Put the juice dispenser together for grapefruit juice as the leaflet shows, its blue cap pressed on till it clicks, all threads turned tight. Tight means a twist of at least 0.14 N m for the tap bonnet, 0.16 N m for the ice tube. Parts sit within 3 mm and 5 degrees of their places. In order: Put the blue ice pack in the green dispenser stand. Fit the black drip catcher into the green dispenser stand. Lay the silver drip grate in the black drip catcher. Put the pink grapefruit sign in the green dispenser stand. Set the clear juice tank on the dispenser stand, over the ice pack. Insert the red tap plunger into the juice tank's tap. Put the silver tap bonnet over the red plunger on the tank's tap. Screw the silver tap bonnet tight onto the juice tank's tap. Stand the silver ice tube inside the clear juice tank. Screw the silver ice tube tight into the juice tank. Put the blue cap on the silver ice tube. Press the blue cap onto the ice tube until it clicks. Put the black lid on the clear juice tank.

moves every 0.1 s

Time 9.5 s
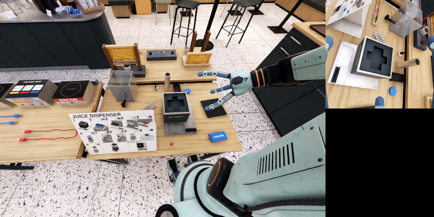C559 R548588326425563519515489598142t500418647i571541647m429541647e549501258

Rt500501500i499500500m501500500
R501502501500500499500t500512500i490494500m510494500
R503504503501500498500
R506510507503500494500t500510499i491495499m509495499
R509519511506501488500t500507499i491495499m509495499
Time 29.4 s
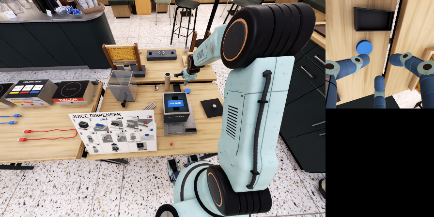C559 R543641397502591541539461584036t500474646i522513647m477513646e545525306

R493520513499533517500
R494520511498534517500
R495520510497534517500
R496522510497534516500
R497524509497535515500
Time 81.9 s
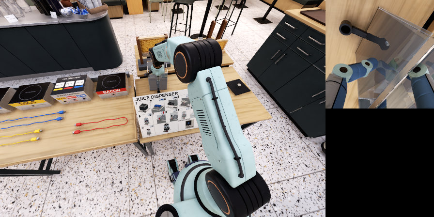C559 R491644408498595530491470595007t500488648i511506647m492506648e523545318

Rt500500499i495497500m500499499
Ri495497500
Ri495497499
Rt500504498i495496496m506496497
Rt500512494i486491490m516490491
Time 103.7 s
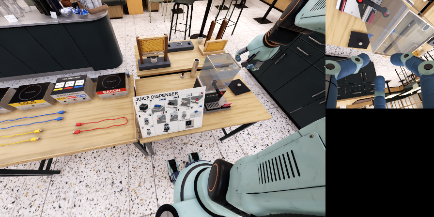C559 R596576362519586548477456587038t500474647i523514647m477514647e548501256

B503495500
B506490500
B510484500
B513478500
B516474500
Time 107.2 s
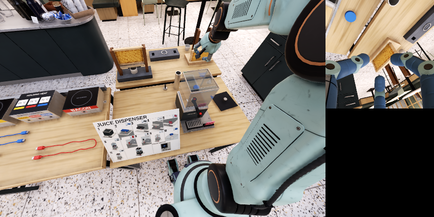C559 R554589395502584554472449581038t500474647i523514647m477514647e550506278

R455526522497496503500
R455531519497496504500
R456534515498496504500
R457536512498497503500
R459539509497498502500
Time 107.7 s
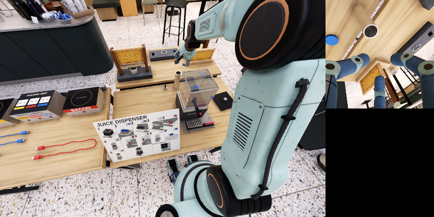C559 R530607404494587549469452582038t500474647i523514647m477514647e544515294

R460542508494498501500
R463545507490500500500
R467546506486502499500
R470548506481503497500
R474549506479504496500
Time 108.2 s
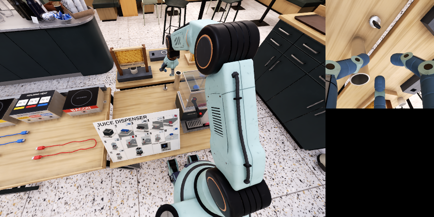C559 R511632407498597524471476593038t500474647i523514647m477514647e534533312

R479549506480504496500
R485547505482504496500
R491540504488503497500
R496532503493502498500
R499521502
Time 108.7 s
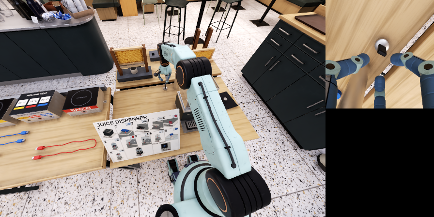C559 R506654408505600500476501597038t500474647i523514647m477514647e527565328

R500514501499500500500
R501506501
hold
hold
R500500500
hold
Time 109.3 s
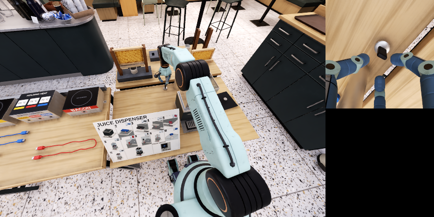C559 R506656409505600499476502597038t500474647i523514647m477514647e526568329

R500504500
R500508500
R500514499500500499500
R501518499
R501519500
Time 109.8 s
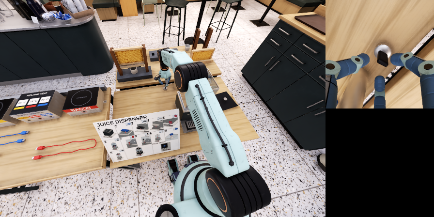C559 R506663408506600499476502597038t500474647i523514647m477514647e526571330

R501517500
R500512500
R500507500
hold
hold
Rt500507500i495497500m505497500
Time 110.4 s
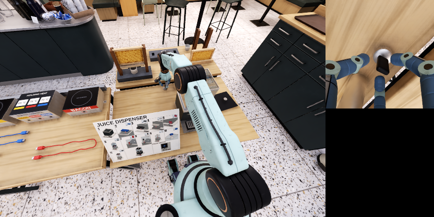C559 R506667409506600499476502597038t500474647i523514647m477514647e526574331

hold
Rt500507500i495497500m505497500
Rt500507499i495497499m505497499
Rt500507500i495497500m505497500
Rt500506500i495497500m505497500
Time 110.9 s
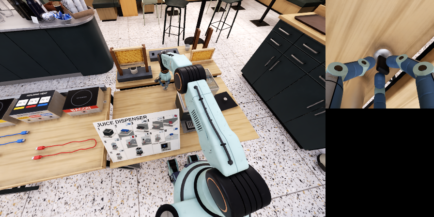C559 R506667409506600499476502597019t500485647i516510647m484509647e526574331

Rt500505500i496497500m504497500
Rt500506500i495497500m505497500
Rt500506500i495497500m505497500
Ri495497500m505497500
Rt500504497i496498497m504498497
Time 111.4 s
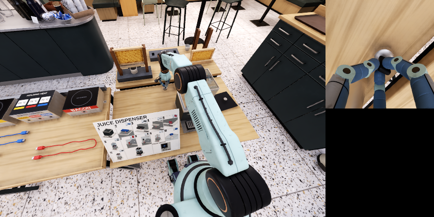C559 R506667409506600499476502597008t500491648i512507648m488507648e526574331

Rt500508495i491495494m510495494
Rt500511493i486492491m514492491
Rm514492491
hold
R500497500
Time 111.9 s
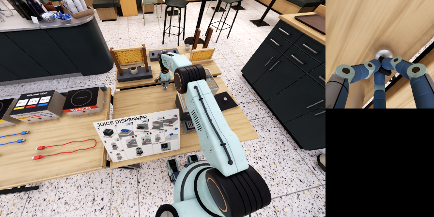C559 R506667409506600499476502597005t500493646i511506646m490506646e526574331

R500494500i486493492
R500488500
R500484500
R500485500
R500489500
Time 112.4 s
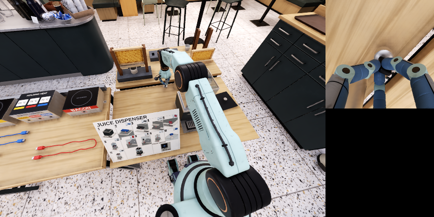C559 R506661409506600500476502597005t500493646i511506646m490506646e526571330

R500494500
hold
hold
R500496496
R500491490500499500500
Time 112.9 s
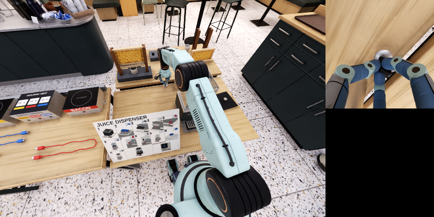C559 R506659408506600499476502597005t500493646i511506646m490505646e526568329

R500483483500497500500
R500477476499495500500
R502469468499490500500
R503464460498485500500m514494492
R504461456498482500500
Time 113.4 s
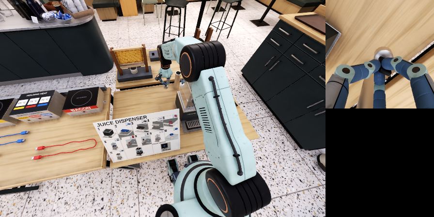C559 R507648396505600500464502593005t500493646i511506646m490505646e528545319

R504462455498481500500
R505462455498480500500
R505462455498480500500
R505463455499481500500
R506462454499481501500
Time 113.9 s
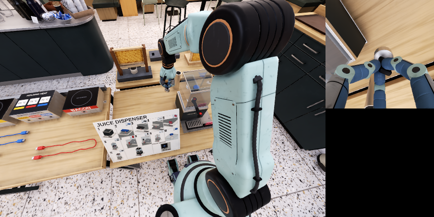C559 R509627371505600500434504575005t500493646i511506646m490506646e533520298

R507461455499482501500
R509461457499482502500t500508496i485493491
R512460457499481503500
R515461457498481503500
R520464457499482503500
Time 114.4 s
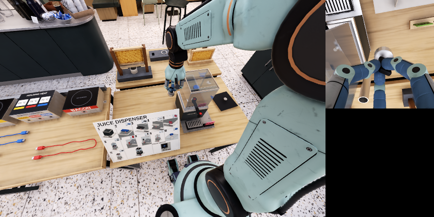C559 R515605345500600501410500544005t500493646i511506646m490506646e543504271

R525471457500482503500
R532481457501482502500
R538491459502482501500
R543503465503483499500
R546513475503484498500
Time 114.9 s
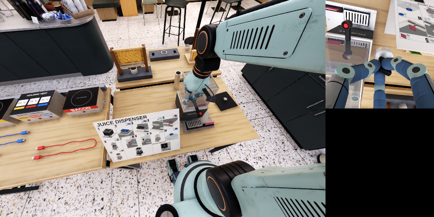C559 R533597323496600504401496513005t500493646i511506646m490506646e551499242

R546523489501484498500
R545531502499484498500
R539535512498486498500
R531534516498488498500
R521528514499492498500
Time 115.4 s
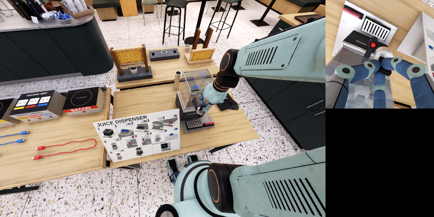C559 R554613322497600502401497486005t500493646i510506646m490506646e548500251

R512520510500496499500
R505513505500498499500
R502507502
hold
hold
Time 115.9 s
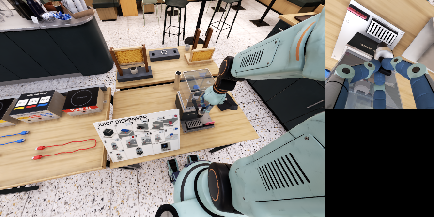C559 R557620325498600502402498482005t500493646i510506646m490506646e549501258

R500500501
hold
hold
R500501500
R500502499i484494491m515495492
R500504499
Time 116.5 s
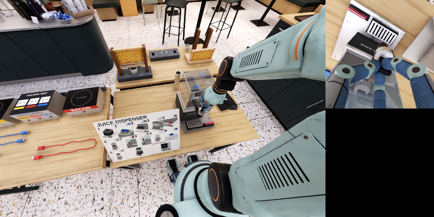C559 R557620325498600502402498482005t500493646i510506646m490506646e549501259

R500506500
R500507500501500499500
R500507500
R500505500500500500500
R500503500
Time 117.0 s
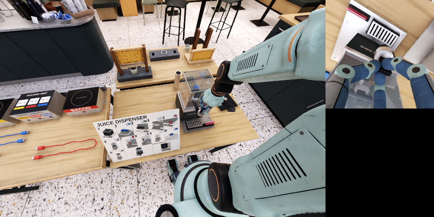C559 R557624325498600502402499482005t500493646i510506646m490506646e549501261

R500502500
hold
R500501500
hold
R500501500500502500500
R500501499501513500500
R500501497501527500500
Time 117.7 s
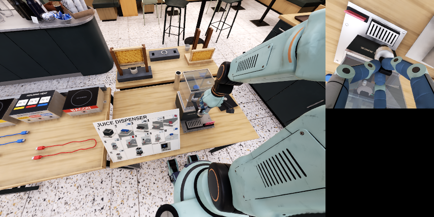C559 R557624325499600503400499495005t500493646i511506646m490506646e549501261

R500501496502538501500
R499502496502543502500
R498502496503547503500
R498501496503547503500
R497502496502547504500t500507496i483496491m515493491
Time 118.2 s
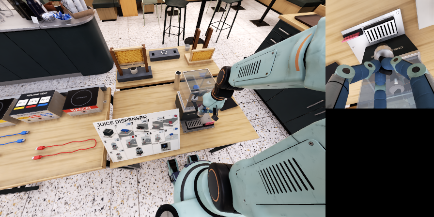C559 R557624323500600509428494570004t500493646i511505646m490507646e548501256

R497502498501547505500
R497502498501546506500
R496502499501546505500
R496501500501547505500
R496501501501546506500
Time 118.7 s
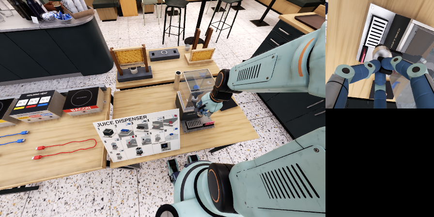C559 R555624322500599511499489599004t500493646i511505646m490507646e548500254

R496501501501546507500
R497501502501545507500
R497501502501541506500t500507497i483497491m514492492
R498501502501532505500t500505498i487496493m510494494
R499501502500519503500t500502499i495499498m504498498
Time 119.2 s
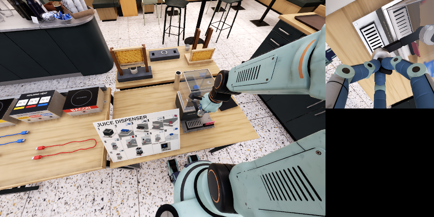C559 R553624323499599514572491569005t500493646i511505646m490506646e548500254

Rt500499500i501501500m499501500
Rt500497500i502502500m497502500
Rt500495500i504503500m496503500
Rt500485500i510507500m489506500
Rt500487500i508506500
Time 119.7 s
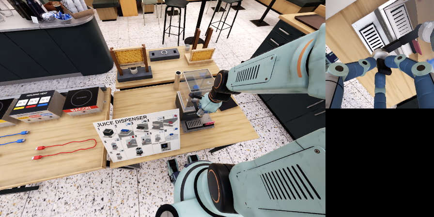C559 R553624323499599514574492567023t500482646i518509646m483510646e548500254

Ri504503500m495502500
Rt500498500
hold
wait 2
R503499502506487499500t500490500i508505500m492505500
R505500503510473498500m492505501
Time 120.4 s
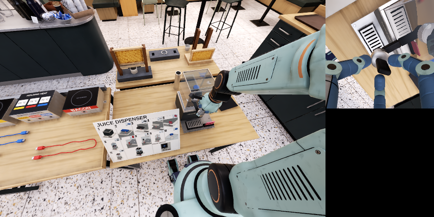C559 R554624323498599517568489572033t500475646i522512646m479512646e548500253

R504506501508464495500
R502514501504459491500t500498500
R501520501503456489500
R500521500502458490500
R500514500502462491500
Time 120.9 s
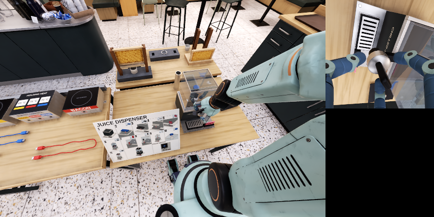C559 R555632324496597523499477597049t500468646i528516646m472516647e549501259

R500507500501469492500
R500503500499481495500
Rt500505500i496498500m505497500
R500500500499499500500
R500499500499500500500t500505500i496498500m505497500
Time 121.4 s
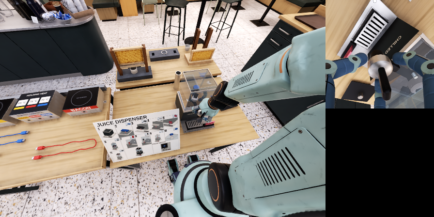C559 R555634324496598521468479592044t500470646i527515646m474515647e549501262

Rt500505500i496498500m505497500
Rt500504500i496498500m505497500
Rt500505500i496498500m501499499
Rt500501500i499500500m503498499
Rt500506498i492496497m510494496
Rt500510496i487492494m516490493
Rt500511495
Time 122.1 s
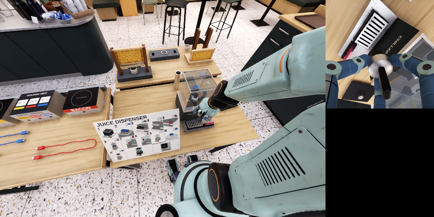C559 R555634324496598520468479593033t500476647i522512646m479512647e549501262

R500500500500502500500m515492493
R500500500499513503500i487493494
R499500500499525505500
R500500500499534507500m514491493
R500500500499541509500
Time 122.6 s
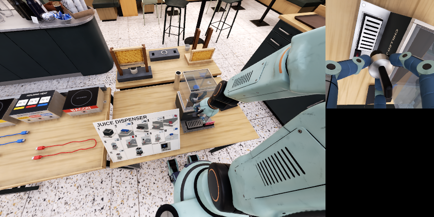C559 R555634324496598520510480598033t500476646i523512646m480512646e549502262

R500500500498544510500
R499500500498542509500
R499500500499537508500i484495493m512491495
R499500500499532507500t500508497i488496495m509493497
R500500500499518504500t500503499i496499499m503498499
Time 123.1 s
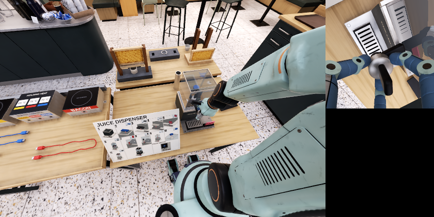C559 R555634324497598520571488569033t500476646i524511647m480512646e549502262

R500499500500506502500t500499500i501500500m499501500
Rt500497500i502502500m497502500
Rt500495500i504503500m496502500
Rt500493500i505504499m493504500
Rt500495500i503503500m494503501
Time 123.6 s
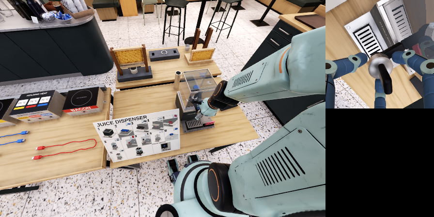C559 R555634324496598520573489568045t500469647i528514647m475516646e549502262

hold
R500500501500498499500i500502500m498500500
R500500501502488497500i500502500
R500500500504475495500
R500501499503465493500
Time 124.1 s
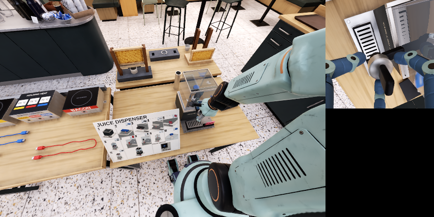C559 R555634324496597523553483583049t500468646i528517647m472516646e549501261

R500501500502460491500
R500500500502457489500
R500500500502457489500i500499500
R500500499502462491500
R500500500501470493500
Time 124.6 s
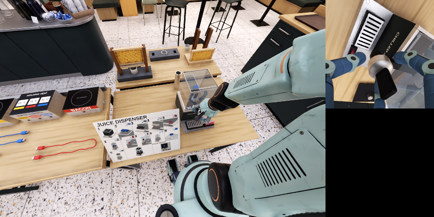C559 R555634324496597523484476596049t500468647i528516647m472516646e549501261

R500500500499483496500
R500500501497494498500t500505500i495498500m504498500
hold
R500500500t500505500i495498500
Rt500505500i495497500m504498500
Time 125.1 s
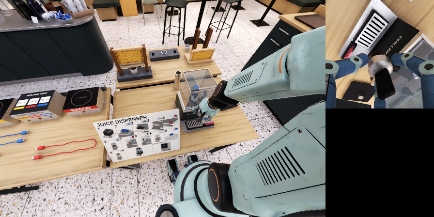C559 R555634324496598520469480593039t500473646i523514647m475514646e549502262

Rt500505500i496497500
Rt500505500i495497500m504498500
Rt500502499i496498498m503498499
Rt500507497i489494495m510494496
Rt500513494i482490491m517490492
Rt500515493i480489489m519489490
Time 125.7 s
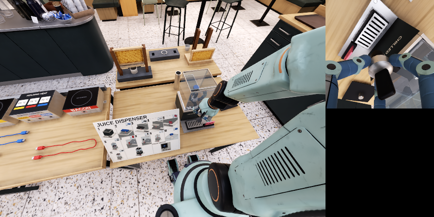C559 R555634324496598520469480593033t500477646i521512647m478513646e549502262

R500500500500502501500t500514494m518490491
R500500500500513503500
R500500500499525505500i481490490
R500500500499535507500
R500500500498541509500
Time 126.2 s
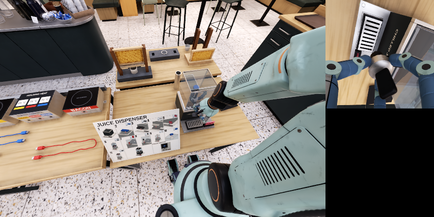C559 R555634324497598520510480597032t500477646i522512646m479513645e549502262

R500500500498543509500
R500500500499542509500
R500499500499537508500i478491489m515490493
R500499500499531507500t500510496i483493493m511492496
R499499500500519505500t500504499i494498498m504497499
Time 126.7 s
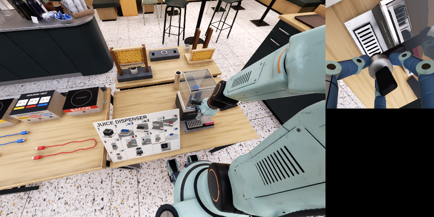C559 R555634324497598520571488569033t500477646i523511647m480513645e549502262

Rt500499500i501501500m499501500
Rt500497499i502502499m497502500
R500500500t500495499i503502499m496502500
Rt500493500i505504499m493503501
Ri504504500
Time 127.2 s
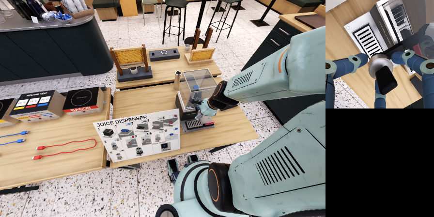C559 R555634324496598520573489568045t500470646i527514646m474516645e549502262

Ri502503500m497501501
R500500501500498499500
R500500500502487497500i501502500
R500500500503475495500
R500500500503466493500
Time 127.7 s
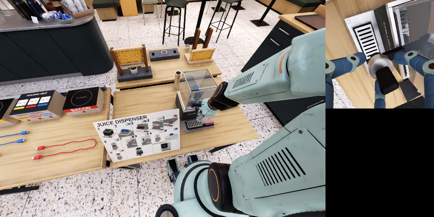C559 R555634324496597523552483583049t500468646i528517646m472517646e549501261

R500500500502460491500
R500500500502457490500i500499500
R500500500502458490500
R500500499502463491500
R500500500501469492500
